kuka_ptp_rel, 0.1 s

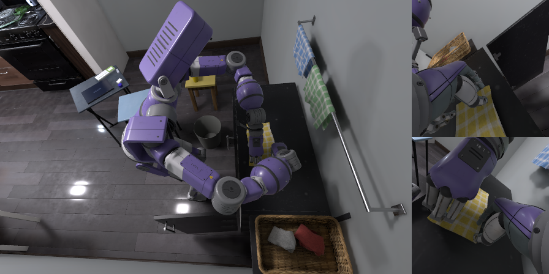R joints 112 41 -104 80 124 -50 -67, 539 -121 842, 0 0 -100, 3 100 0, 23, tips 15 28 124, 21 66 126, 4 66 126, -13 66 122. L joints 108 18 -102 95 88 -40 -14, 435 -111 842, -1 0 -100, -2 100 0, 22, tips 15 -28 125, 21 -65 125, 4 -65 126, -13 -66 122. Torso joints 405. Base. Camera 349 -537 1750, -14 52 -84, 99 3 -15

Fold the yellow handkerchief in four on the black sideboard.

R: PTP_REL {A1 -0.17, A2 -0.19, A3 0.17, A4 -0.46, A5 0.29, A6 -0.46, A7 -0.51}
R: GRIP(22.9)
L: PTP_REL {A1 -0.05, A2 -0.18, A3 0.04, A4 -0.17, A5 -0.03, A6 -0.02, A7 0.03}
L: GRIP(22.3)
